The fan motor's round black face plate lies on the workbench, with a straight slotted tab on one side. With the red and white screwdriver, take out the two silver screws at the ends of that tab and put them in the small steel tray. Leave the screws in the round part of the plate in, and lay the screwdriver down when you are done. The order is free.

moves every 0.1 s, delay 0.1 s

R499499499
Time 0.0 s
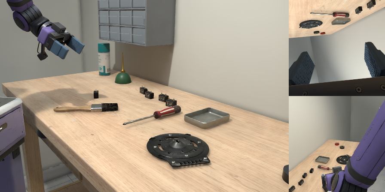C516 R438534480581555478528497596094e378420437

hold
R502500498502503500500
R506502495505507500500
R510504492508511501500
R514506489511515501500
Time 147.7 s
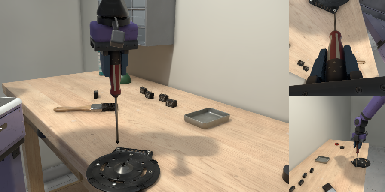C516 R480536405499599517400500494027e409411386

R502498500501551500500
R501498500500552500500
R501499500500548499500
R500499500500529499500
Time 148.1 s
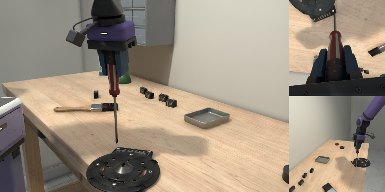C516 R481536405509599514417500556027e405410392

R499499499500511500500
hold
hold
R500500498
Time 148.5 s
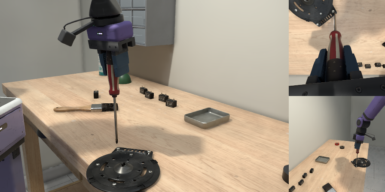C516 R481536405511599513423500564027e405410392

R501501496
R500502497
R499503499
R499503500
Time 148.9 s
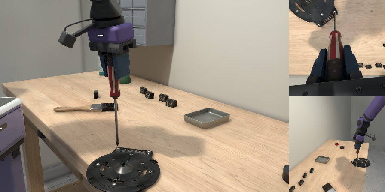C516 R482538404510599513423500564027e406411392

R499502500
R499502500
R499502500
R499501500
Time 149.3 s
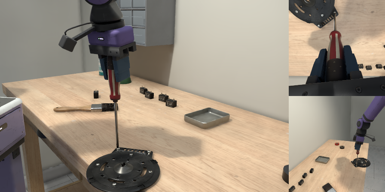C516 R482539404511599513423500564027e407411392

hold
hold
R499501501500492500500
R499501501499482500500
R498501501499467500500
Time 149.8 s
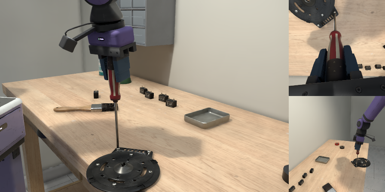C516 R482539404509599514416500554027e408411391

R496501501499454500500
R496501500500448500500
R496501500500446500500
R496501500500445499500
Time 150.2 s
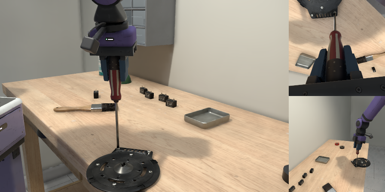C516 R481539404498599517400499494027e412412385

R496501499500446499500
R496501499500445499500
R497501498500445499500
R497501498500445499500
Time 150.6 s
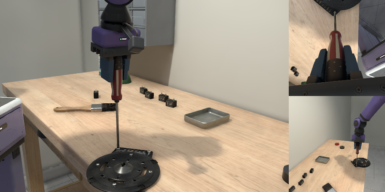C516 R479539403486599509444499417027e416414382

R498501498500446499500
R499501498501445499500
R500501497501446500500
R500502498501446500500
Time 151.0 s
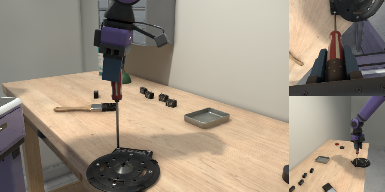C516 R479539402483598496520499402027e418415380

R500502498501446500500
R501502498501446500500
R502502499501445500500
R502502500501446500500
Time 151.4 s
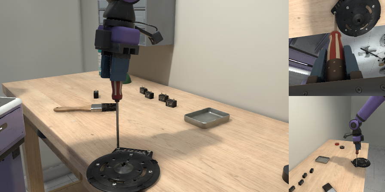C516 R480539401489598486579500438027e418415378

R502502500501445500500e499499486
R502502500501445500500
R502502501501445500500
R502502502501446500500
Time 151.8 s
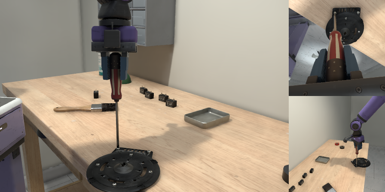C516 R481539400502598482599501514027e417414373

R502502502501446500500
R501502503501446500500
R501502503501449500500
R500502503501468500500
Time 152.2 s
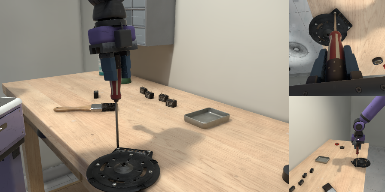C516 R483539401514599490552501585027e415414365

R499502502501488500500
hold
hold
R499496499
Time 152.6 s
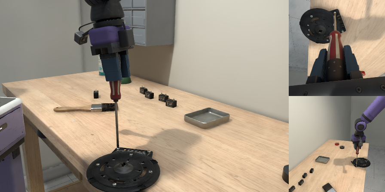C516 R483539402515599491543501590027e415414364

R498492498502502500500
R498491497501514500500
R498494498500529500500
R497497499500541500500
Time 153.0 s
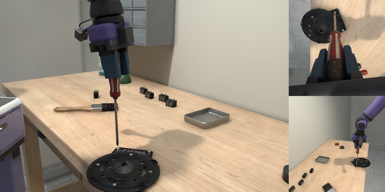C516 R482536401513599491556500583027e413413366

R496498499500548501500
R496499499500551500500
R496499500500552500500
R496499501501552500500
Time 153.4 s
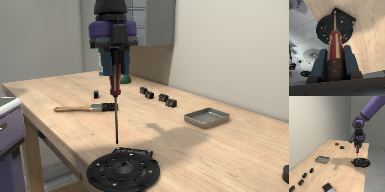C516 R481536400504599484597500525027e414413372

R495499501501552500500
R495499501501552500500
R496498502501552500500
R496499503500552500500
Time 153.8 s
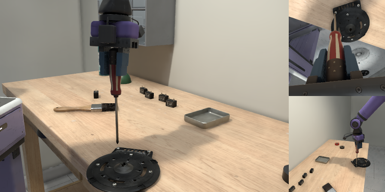C516 R479536401490599487581500441027e415414376

R497499504500552500500
R498499504501551500500
R498499504501552500500
R498499504501552500500
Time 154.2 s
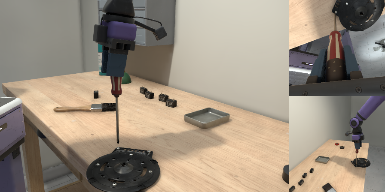C516 R479536402484599498516500401027e416414379

R498498504501552500500
R499498503501552500500
R501499503501551500500
R501499503501552500500
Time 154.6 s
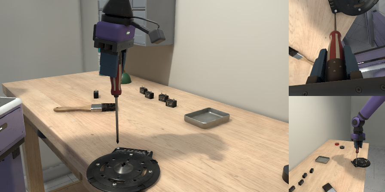C516 R479536404486599509450500413027e413413381

R501498503500553499500
R501498503500551499500
R502499502501552500500
R502499501501552500500
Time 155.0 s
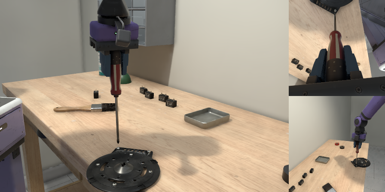C516 R480536405497599516401500485027e410411385

R502498500500551500500
R501498500500552500500
R501498500501549499500
R501498500500531499500
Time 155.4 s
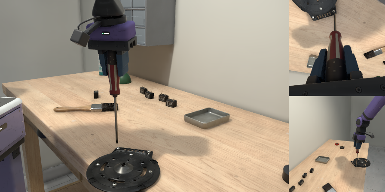C516 R481536405508599514413500549027e405410390

hold
hold
R498499500500500500500
hold
R499499500
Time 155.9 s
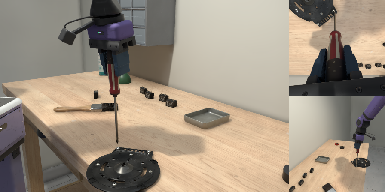C516 R481536405511599512424500565027e405410392

R500500498
R500502496
R500502496
R499502498
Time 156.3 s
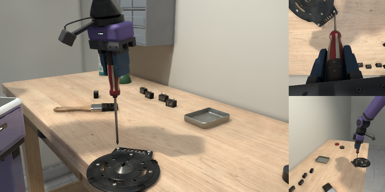C516 R482537404511599512424500565027e406410391

R499503500
R499503500
R499503500
R499502500
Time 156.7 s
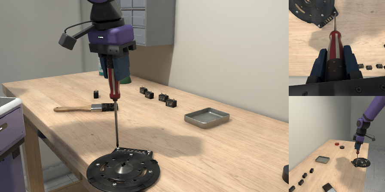C516 R482539404511599512424500564027e407411392

R499501500
hold
hold
R499501501500492500500
R499501501500482500500
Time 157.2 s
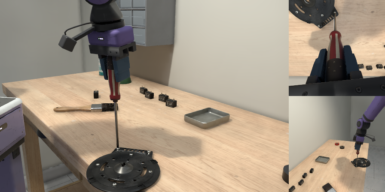C516 R482539404510599513421500561027e407411391

R498501501499467500500
R496501501499454500500
R496501500499448500500
R496501500499446500500e512504483
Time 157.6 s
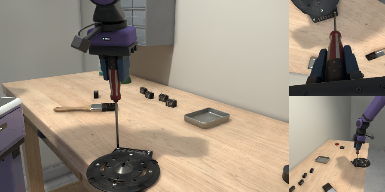C516 R481539404502599516401500514027e411412386

R496501500500445499500
R496501499500446499500
R496501499500446499500
R497501498500446499500
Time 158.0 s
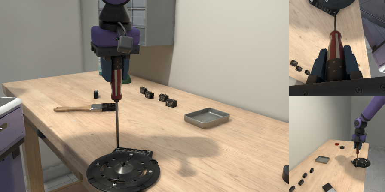C516 R479539404488599511428499431027e415414380

R498501498500446500500
R498502498500445499500
R498502498501446499500
R499502497501445500500
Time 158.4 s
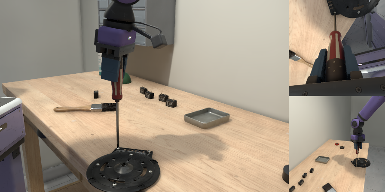C516 R479538402484599501490499401027e418415378

R500502498501445500500
R501502498501445500500
R501502499501446500500
R501502499501446500500
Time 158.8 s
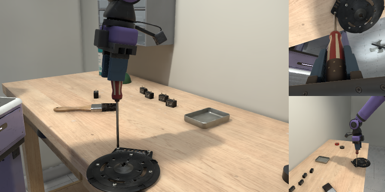C516 R480538401488598487572500431027e418415376

R501502500501446500500
R502502500501445500500
R502502501501446500500
R502502501501446500500
